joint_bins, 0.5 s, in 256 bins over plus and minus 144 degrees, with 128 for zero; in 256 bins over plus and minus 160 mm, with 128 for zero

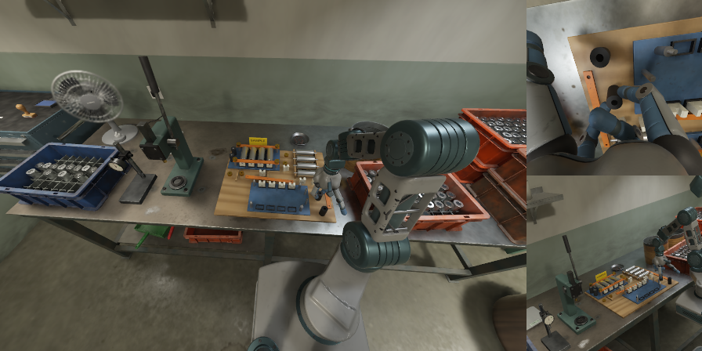R joints 37 -46 9 131 0 40 -29, 477 -52 886, 0 0 -100, 79 62 0, 84, tips 0 -126 135, 21 0 160, 0 -24 99, -21 0 160. Torso joints 577. Base. Head 4 50. Camera 16 169 1544, 64 5 -77, 8 -100 0

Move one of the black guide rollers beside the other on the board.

128 129 130 127 127 128 128 133 128 128 128 128 128 128 128 128 128 128 128 128 128 128 128 128 128 128
